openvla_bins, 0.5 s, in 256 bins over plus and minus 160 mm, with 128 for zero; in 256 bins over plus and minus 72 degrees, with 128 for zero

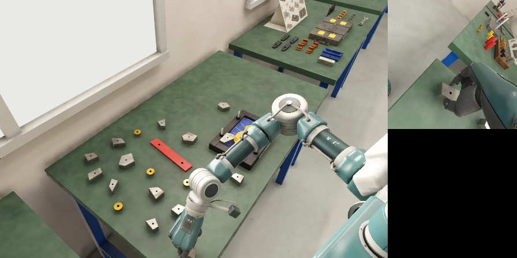R -15 359 809, -2 73 69, -50 59 -64, 13, tips 15 28 124, 16 68 125, 7 44 65, -9 40 58, -21 40 52. Base. Camera 1696, 2 -72 -69

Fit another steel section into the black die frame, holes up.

160 52 130 127 162 160 0 128 129 128 128 127 127 128 129 128 127 130 127 128 129 127 128 128 128
